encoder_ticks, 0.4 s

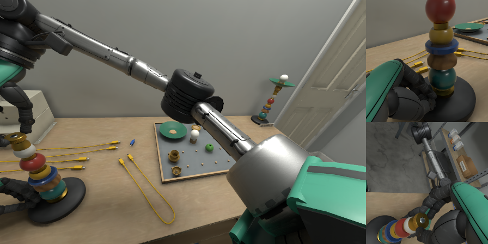R joints 109 12 -75 61 121 -92 -64, 529 46 261, 0 0 -100, -48 87 0, 21, tips 15 29 124, 24 66 125, 6 64 125, -10 42 56, -22 42 51. L joints 39 41 -29 95 96 -58 -19, 529 94 41, -20 -58 -79, -73 63 -27, 0, tips 15 -42 124, 21 -51 126, 4 -52 125, -12 -49 120, -28 -53 109. Torso joints 165. Base. Head -41 24. Camera 171 -60 475, 58 -60 -55, -64 -76 15
3288,2189,1196,2742,3430,1002,1318,21,15,29,124,24,66,125,6,64,125,-10,42,56,-22,42,51,2488,2512,1718,3132,3145,1391,1831,0,15,-42,124,21,-51,126,4,-52,125,-12,-49,120,-28,-53,109,165,0,0,2048,1583,2321

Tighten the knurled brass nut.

3323,2339,1132,3013,3292,1258,1815,6,16,39,121,23,61,124,6,61,124,-10,44,55,-22,41,50,2485,2509,1714,3121,3145,1388,1826,0,15,-45,123,21,-48,124,4,-52,125,-12,-52,122,-28,-53,109,165,0,0,2048,1583,2320
